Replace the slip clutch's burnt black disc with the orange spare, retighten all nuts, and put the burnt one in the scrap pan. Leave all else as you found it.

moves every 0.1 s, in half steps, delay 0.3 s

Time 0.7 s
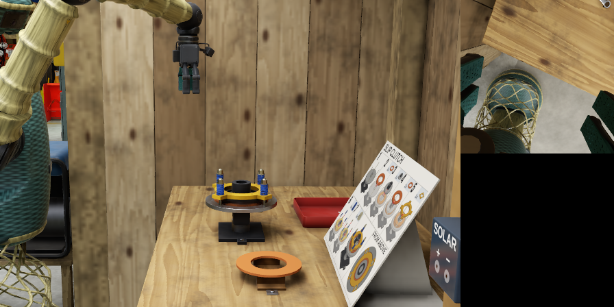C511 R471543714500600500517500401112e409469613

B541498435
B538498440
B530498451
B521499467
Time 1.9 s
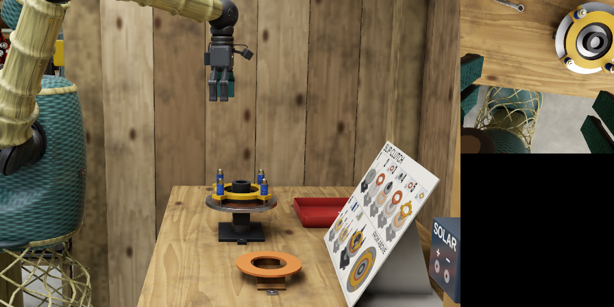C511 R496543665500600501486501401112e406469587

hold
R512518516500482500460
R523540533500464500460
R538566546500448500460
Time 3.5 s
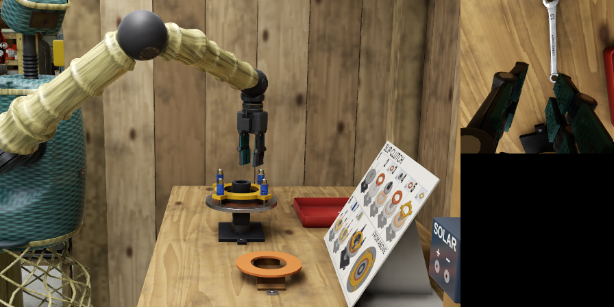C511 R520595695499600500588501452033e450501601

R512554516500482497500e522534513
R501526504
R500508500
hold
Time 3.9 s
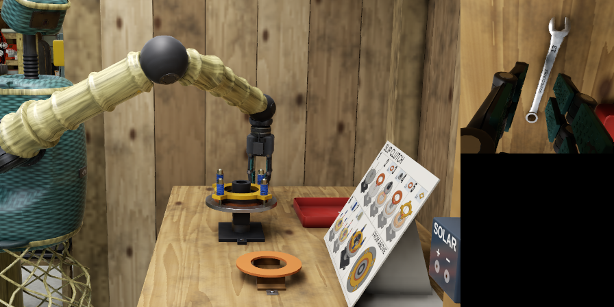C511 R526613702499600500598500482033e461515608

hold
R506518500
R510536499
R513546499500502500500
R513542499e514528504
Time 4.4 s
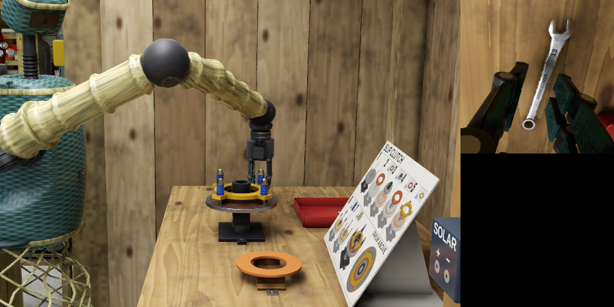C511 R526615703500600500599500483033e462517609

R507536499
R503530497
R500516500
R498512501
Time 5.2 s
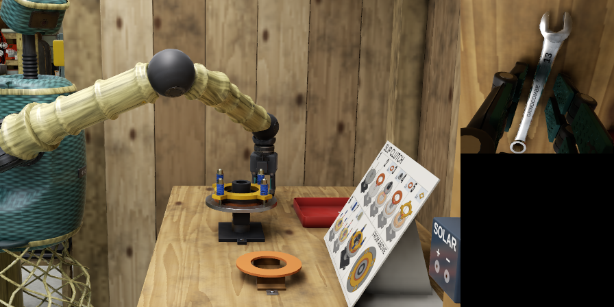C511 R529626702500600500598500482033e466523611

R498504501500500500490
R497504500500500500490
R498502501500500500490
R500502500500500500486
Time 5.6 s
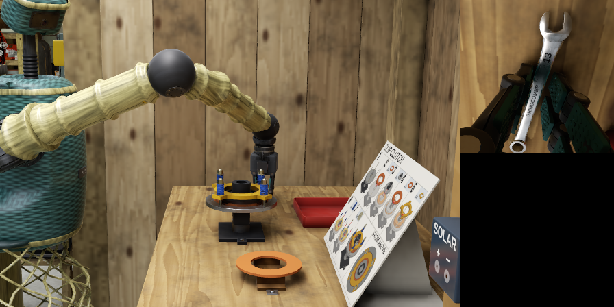C511 R529626702500600500598500482022e466523611

hold
hold
hold
hold
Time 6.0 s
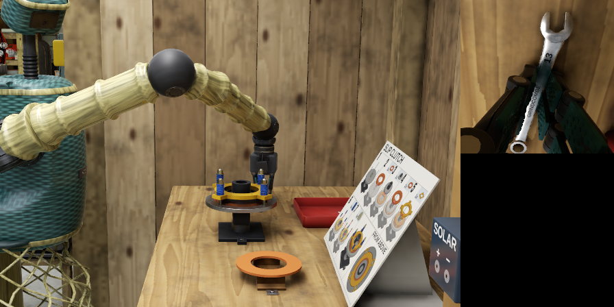C511 R529626703500600500598500482014e466523611

R497474497500508500500
R495444491500522500500e481466490
R490418477500554500500e467442484
R484412464500586500500e453422483
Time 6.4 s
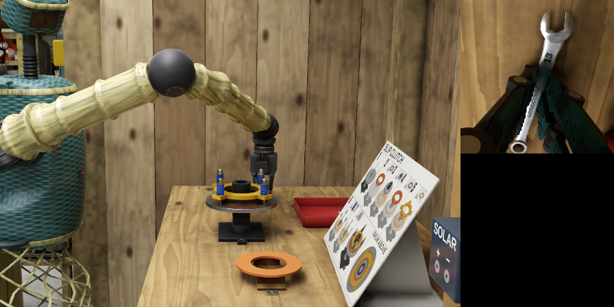C511 R529626702500600500598500481014e466523611

R480416456500604500500e446414487
R477426456498610501500e444418491
R479432455498612501500e442420495
R479438452498612501500e439422500
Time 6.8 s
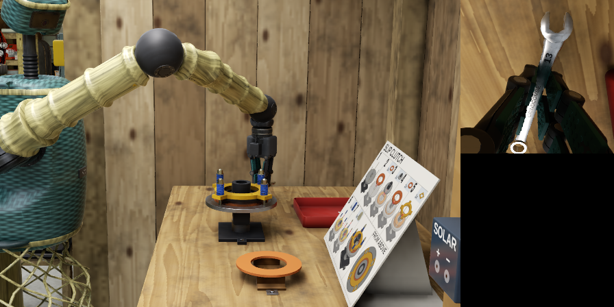C511 R526609697501600501579500439014e459511608

R480444453500610500500e439424506
R479448455500610500500e438428512
R479450455498612501500e436430519
R477454456498610501500e436434524
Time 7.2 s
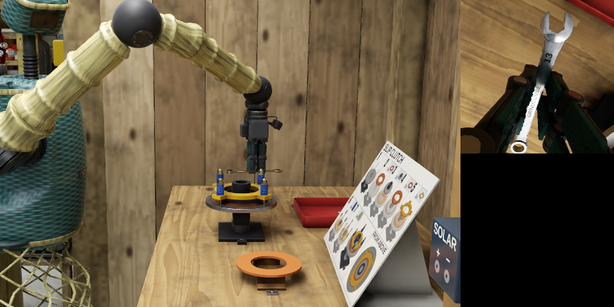C511 R521595686501600500508500400014e446493606

R480460456500608500500e437438529
R481468458500602500500e443444532
R484484466498580501500e460460530
R490498477498556501500
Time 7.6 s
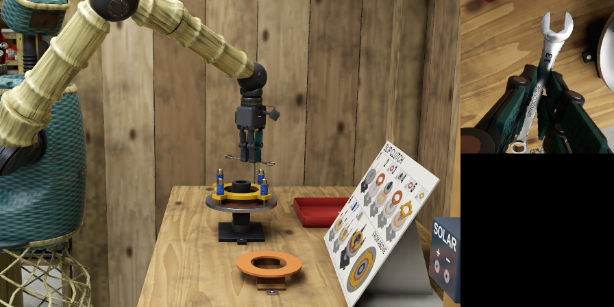C511 R517585677500600500432500427013e432478609

R496504490500528500500
R497502497500508500500
R499500498
hold
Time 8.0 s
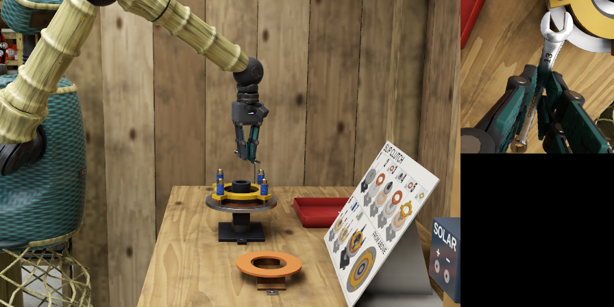C511 R514582670500600500404500472013e423469615

R500502500
R502510490
R506518479500502500500
R509520474
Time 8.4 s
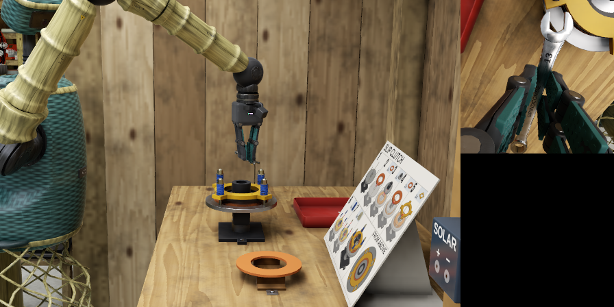C511 R514583670500600500404500473013e423469616

R510516475
R511506479
R510500484
hold
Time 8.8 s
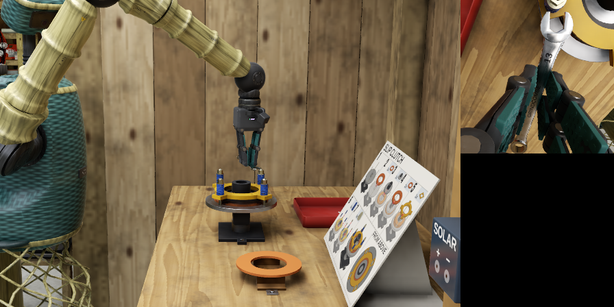C511 R515586666500600500404500474013e424470614

hold
hold
R502498496
R505500490500498500500
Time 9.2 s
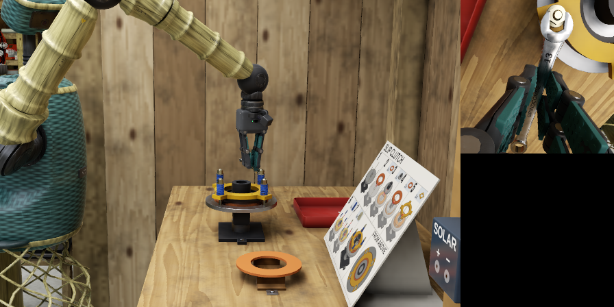C511 R517587663500600500404500473013e425471613

R496500490500486500500e500506476
R485498492500472500500e494508466
R478498490500464500500e491506463
R477498489498460501500e491508460
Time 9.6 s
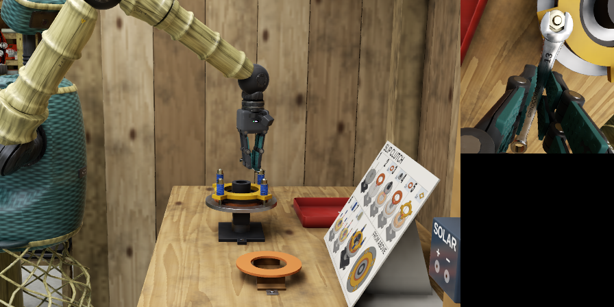C511 R518587661500600500404500472013e425471612

R478498487498460501500
R478498484498460501500
R480498483498460501500
R483498483498464501500
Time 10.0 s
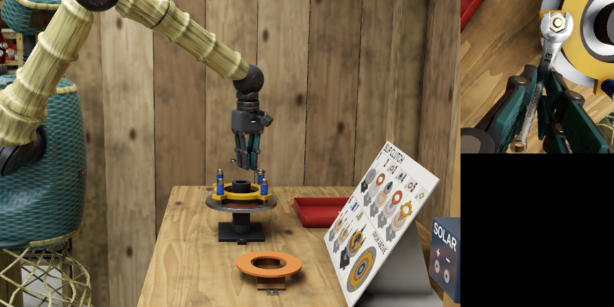C511 R514587660500600500414500449014e423473604

R489498491498478501500
hold
hold
hold
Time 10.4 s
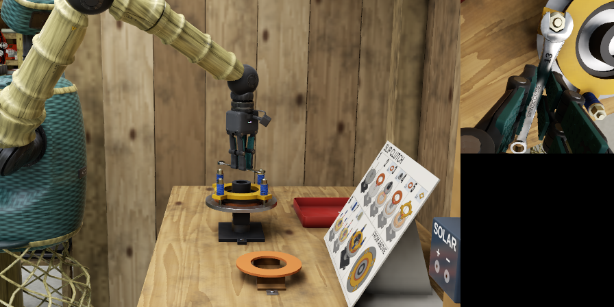C511 R510587656500600500431500427014e421475596

hold
R494498505500504500500
R488498511500508500500
R479492516e489490502
R471484515e482488495
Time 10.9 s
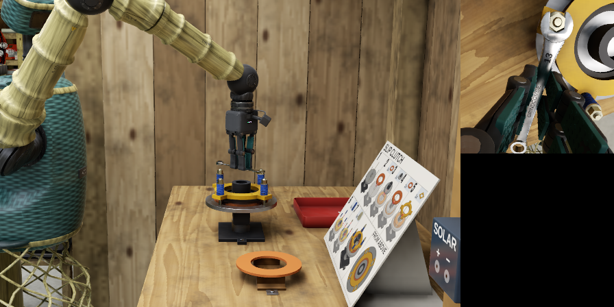C511 R510587656500600500432500427014e421475596

R463472503500492500500
R453462488500482500500
R427468474500466500500
R402482464501454502500e429502416
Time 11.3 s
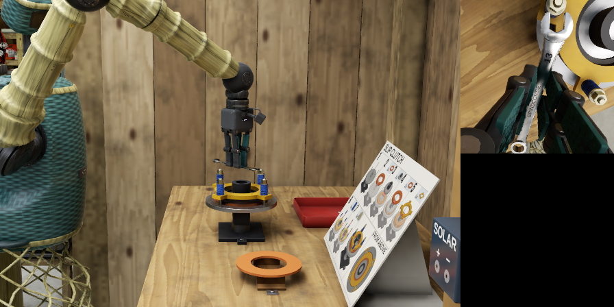C511 R506586659500600500429500429014e419473597

R392498459501450502500e429514408
R396508461500452503500e435518414
R421516474498464501500e456518438
R449520484498476501500e477514462
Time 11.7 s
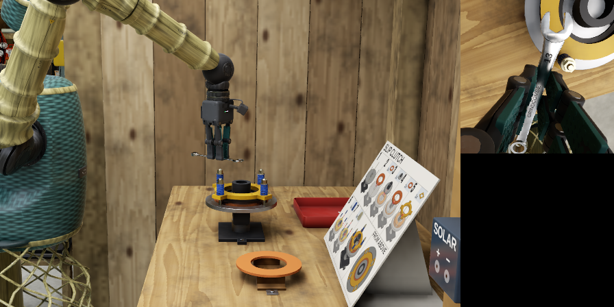C511 R491580654501600500448500415014e406471585

R476514491500488503500
hold
hold
hold
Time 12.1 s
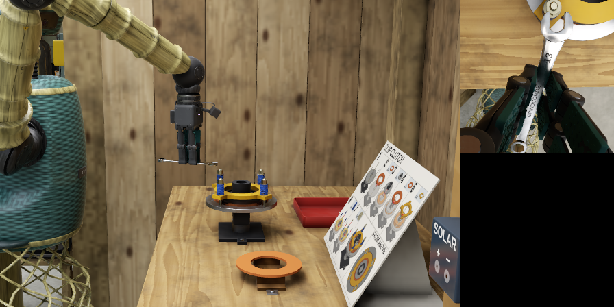C511 R473583648501600500473500404013e396474571

R505514503
R512526505
R518520505
R520506504
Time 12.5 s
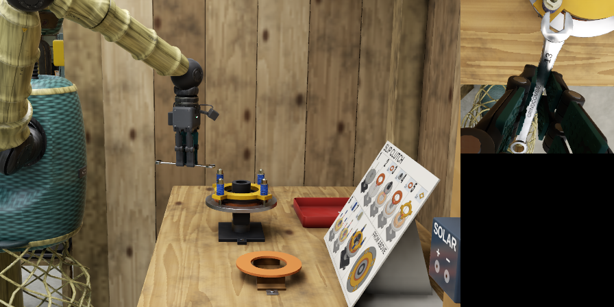C511 R472583648500600500474500403013e396475570

R511498501
hold
hold
hold
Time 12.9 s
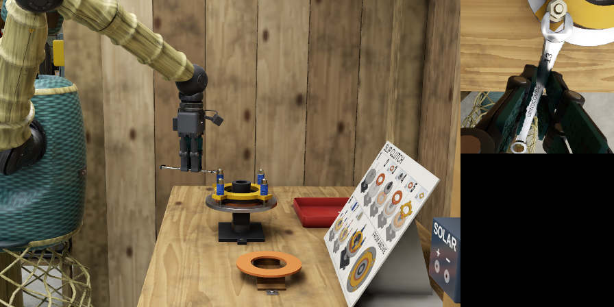C511 R476587648500600500474500403013e400475572

R506500500
R510500499500498500500
R506500492500484500500
R501498483500470500500e498524467
R497498479499464498500e497530460
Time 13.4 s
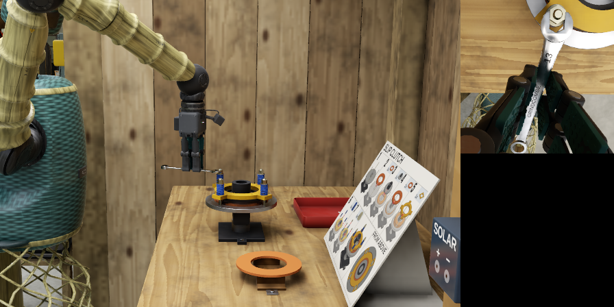C511 R477587648500600500474500403013e400475573

R500498476499460498500
R500498476499458498500
R503498476499460498500
R504498478499460498500
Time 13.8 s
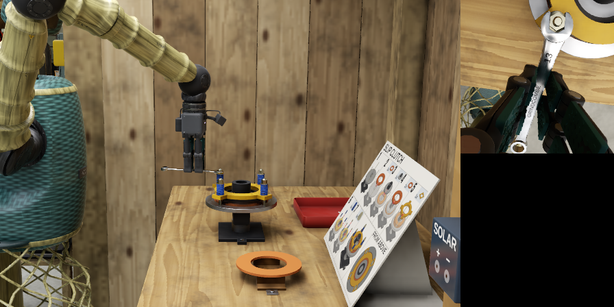C511 R477587645500600500491500400014e401480567

R506498479499464498500e499526469
R504498486499478498500
R502498496
hold
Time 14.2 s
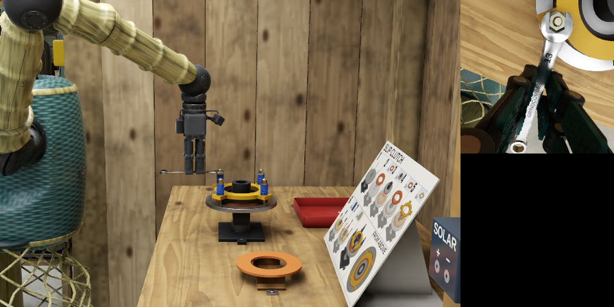C511 R478587640500600500520500402014e400485560

hold
R493498498500502500500
R485498495500506500500
R475494490
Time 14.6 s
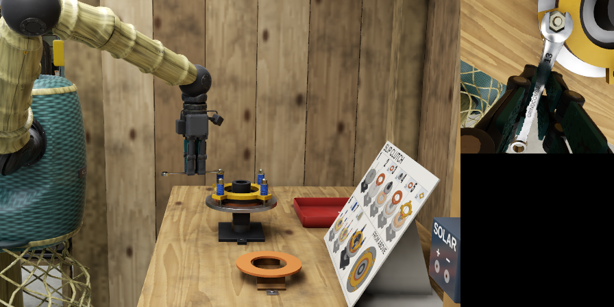C511 R478587638500600500529500404014e400487558

R474488486500504500500
R481474479500510500500
R492462470500524500500
R498472446500550500500e454496484
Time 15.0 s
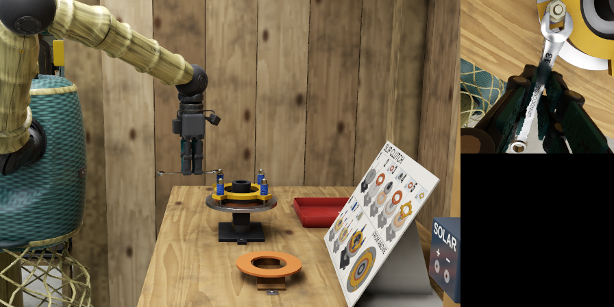C511 R475586637500600500527499404013e397487556

R499490426500568500500e449498481
R498510435500558500500e464500486
R498518459498540501500e482500495
R500512484498520501500e496498501
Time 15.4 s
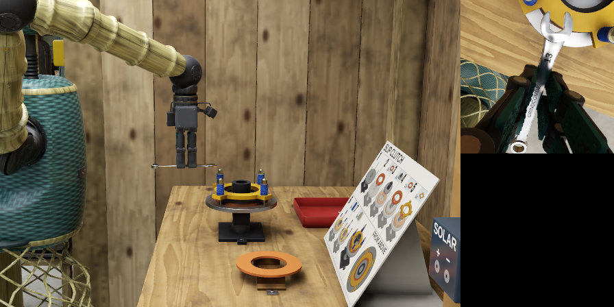C511 R473581630501600500507500400014e388486553

hold
hold
hold
R507516502
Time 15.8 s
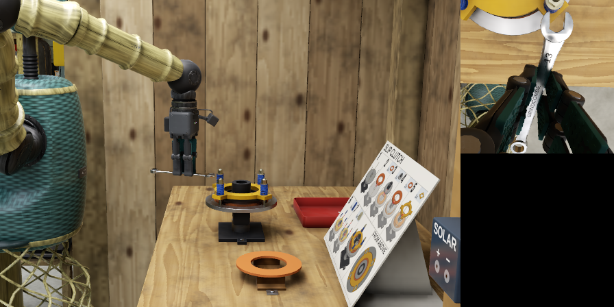C511 R473583620500600500475500403013e382486551

R514528504
R520522504
R521506503
hold
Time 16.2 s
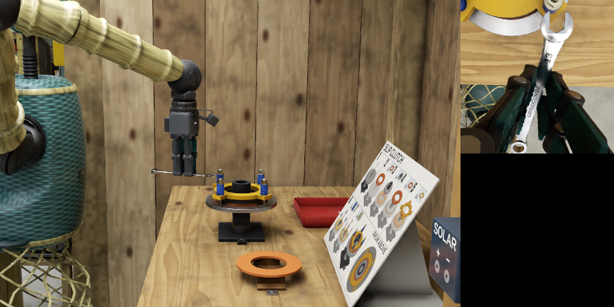C511 R473584620500600500475500403013e383486551

hold
R500500500
hold
hold
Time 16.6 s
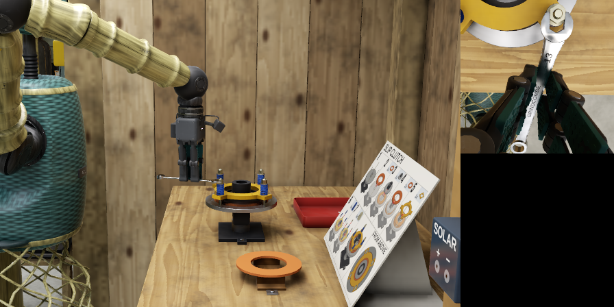C511 R477587620500600500475500403013e387486553

R506498500
R510498499500498500500
R506500492500486500500e502514487
R500500482500472500500e493526474
R497498476500464500500e491528471
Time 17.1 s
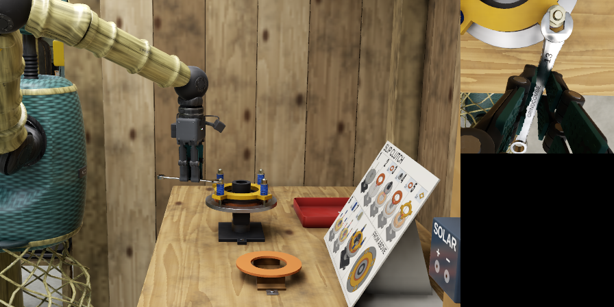C511 R477587620500600500475500403013e388486553

R499498474500460500500e491528471
R502498475499462498500e492528473
R503498476499462498500e493528474
R504498475499462498500e494528476
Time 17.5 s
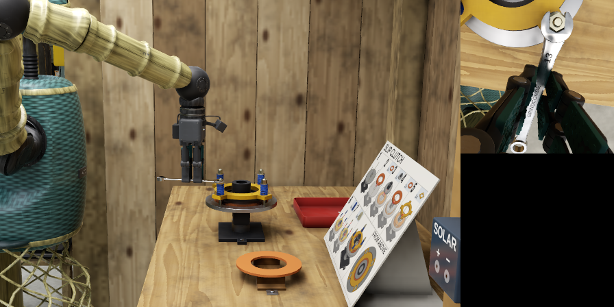C511 R478587617500600500492500400014e387490549

R506498476499464498500
R504498486497478500500
hold
R500498500
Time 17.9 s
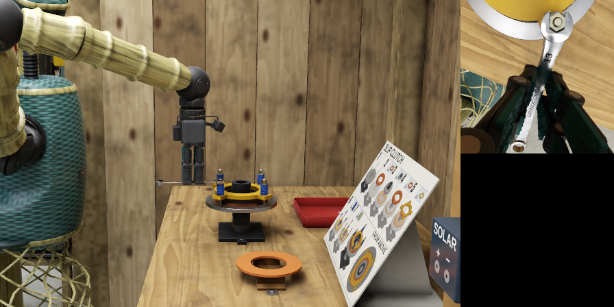C511 R478587612500600501520501402014e386496543

hold
R499498498
R492498497502504499500
R483498493500506500500
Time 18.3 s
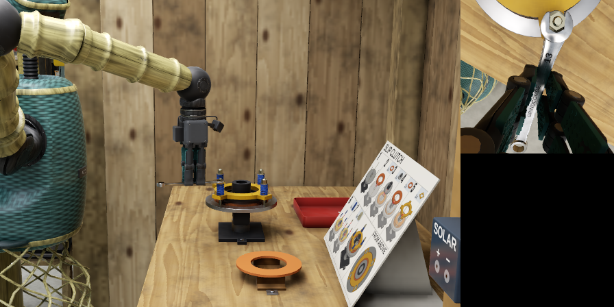C511 R479587610500600499530499405013e386497542

R477488489500506500500
R482478486500500500500
R511470485500490500500
R548466485498478501500e524502506
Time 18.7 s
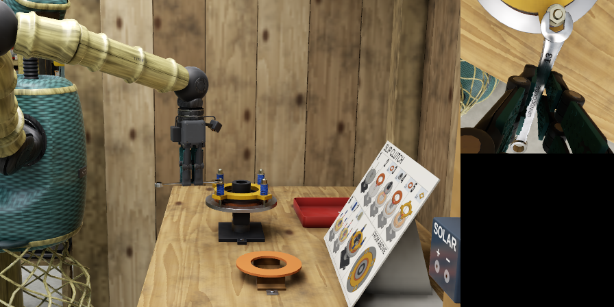C511 R477587609500600500528500404013e383498541

R585476481498466501500e554508513
R606488476500456500500e571512517
R611500472500454500500e575516519
R605508474500456497500e572520519
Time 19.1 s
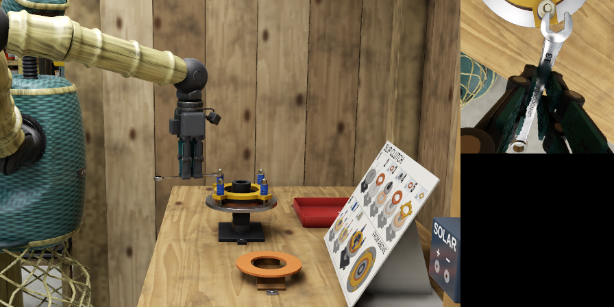C511 R479581606500600500535500406013e382498540

R582518481500466497500e557520514
R552520489500476497500e539516508
R523514496e518510503
hold
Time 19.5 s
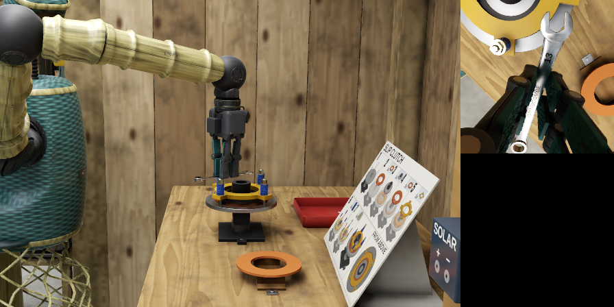C511 R502581600499600500563501423013e398502544

hold
R500498500
hold
hold
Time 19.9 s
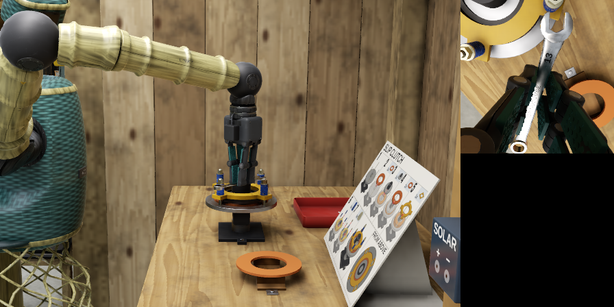C511 R509584599500600500571500430013e403504545

R502512509498498501500
R506522513
R510518518
R509504519
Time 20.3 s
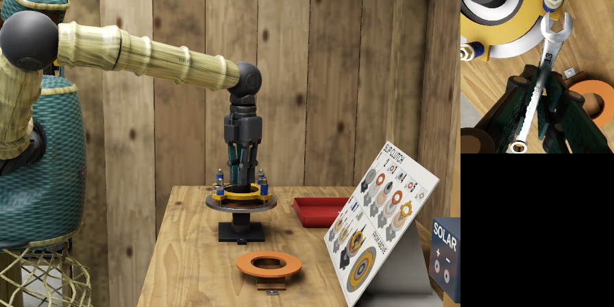C511 R509584598500600500571500430013e403504545

R503498513502500499500
R504498507
hold
hold
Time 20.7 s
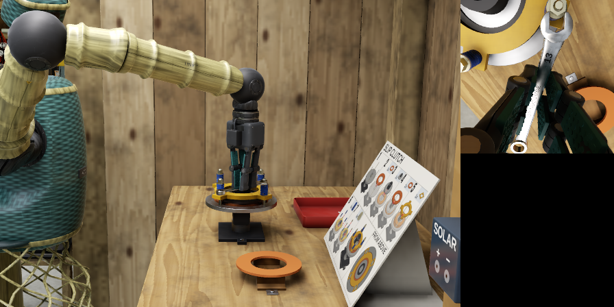C511 R510587601499600500572500430013e407504547

R502498506
R505498509500498500500
R513498502500486500500
R516500491500472500500e510516494
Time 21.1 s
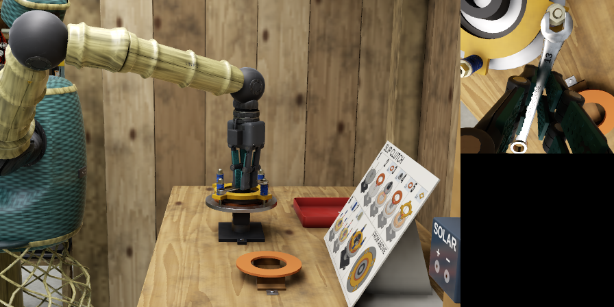C511 R511587602500600500572500430013e407504547

R519500488500464500500e511520491
R521500487499460498500e512520492
R522500489499460498500
R523500490499460498500
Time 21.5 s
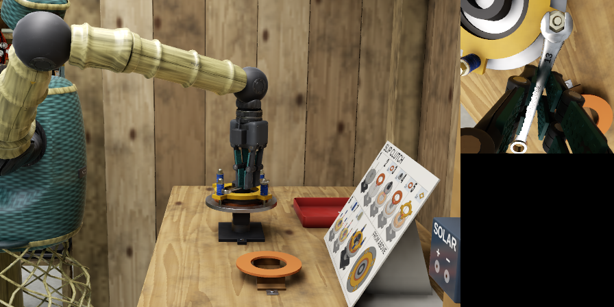C511 R513587602500600500578501438014e409505548

R523500493499460498500
R522500494499464498500
R513500497499478498500
R504500499
